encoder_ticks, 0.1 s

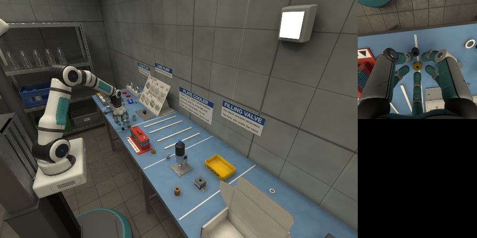R joints -48 27 102 0 46 9, 432 414 72, 5 6 -100, 77 63 8, 36, tips 0 -27 147, 24 -8 146, 16 21 146, -15 21 146, -25 -8 146. Torso joints 644. Base. Camera 323 -829 786, 38 77 -51, 90 -44 0
1503,2355,3208,2049,2576,2145,36,0,-27,147,24,-8,146,16,21,146,-15,21,146,-25,-8,146,644,0,0,2048

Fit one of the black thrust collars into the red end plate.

1505,2406,3172,2056,2611,2139,37,0,-27,146,25,-9,146,16,21,147,-16,22,146,-26,-8,146,644,0,0,2048
